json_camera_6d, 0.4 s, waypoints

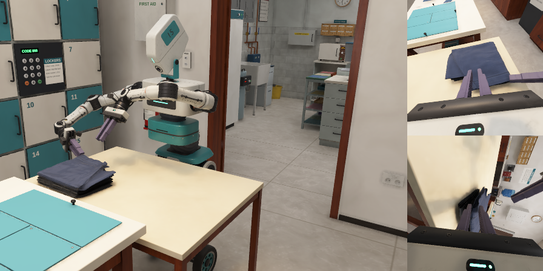R -628 100 1914, 63 55 -56, 26 -82 -51, 22. L -497 13 1799, -44 82 -36, -81 -19 55, 16. Base. Camera 725, 3 -96 -29
{"right": {"position": [-0.628, 0.100, 1.914], "rotation": [0.734, -0.172, 0.657, 0.263, -0.820, -0.508], "gripper": 0.022}, "left": {"position": [-0.497, 0.013, 1.799], "rotation": [-0.387, -0.536, -0.750, -0.810, -0.192, 0.555], "gripper": 0.016}, "base": [0.000, 0.000, 0.000]}

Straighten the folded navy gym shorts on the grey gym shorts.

{"right": {"position": [-0.652, 0.082, 1.944], "rotation": [0.741, -0.168, 0.650, 0.262, -0.819, -0.510], "gripper": 0.022}, "left": {"position": [-0.497, 0.013, 1.799], "rotation": [-0.387, -0.536, -0.750, -0.810, -0.192, 0.555], "gripper": 0.016}, "base": [0.000, 0.000, 0.000]}
